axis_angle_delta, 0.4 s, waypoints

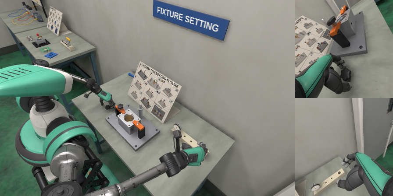R 436 -526 288, 59 49 -64, 64 -77 1, 44, tips 15 17 124, 24 76 125, 7 77 125, -10 40 66, -21 39 59. L 400 174 28, 1 1 -100, -53 85 0, 52, tips 15 -13 124, 24 -80 125, 6 -80 125, -10 -40 66, -21 -39 60. Base. Camera 8 -691 963, 50 53 -68, 73 -68 0

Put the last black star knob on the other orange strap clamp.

right gripper: 4.5; thumb: 0.0 0.0 0.0; index: 0.0 0.0 0.0; middle: 0.0 0.0 0.0; ring: 0.0 0.0 0.0; little: 0.0 0.0 0.0
left position: 0.0 0.0 0.0; gripper: 3.7; thumb: 0.0 -0.7 0.0; index: 0.0 0.8 0.0; middle: 0.0 0.8 0.0; ring: 0.0 0.0 0.0; little: 0.1 0.0 0.0
base: 0.0 0.0 0.0
